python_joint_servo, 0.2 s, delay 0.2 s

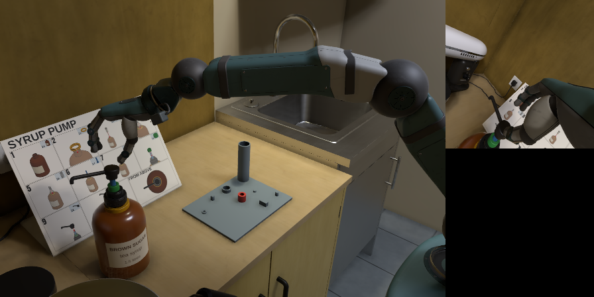R joints -33 30 67 28 11, 659 422 1102, 20 27 -94, 87 39 30, 42, tips 15 18 124, 24 75 125, 7 76 125. Torso joints 507. Camera -4 781 1500, 61 -64 -48, -72 -69 0
arm.servo_j([-0.584, 0.523, 1.165, 0.491, 0.193])
arm.gripper.move(0.042)
arm.move_thumb(0.015, 0.018, 0.124)
arm.move_index(0.024, 0.075, 0.125)
arm.move_middle(0.007, 0.076, 0.125)
torso.move(0.507)

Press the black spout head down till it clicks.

arm.servo_j([-0.589, 0.512, 1.184, 0.459, 0.108])
arm.gripper.move(0.043)
arm.move_thumb(0.015, 0.018, 0.125)
arm.move_index(0.024, 0.076, 0.125)
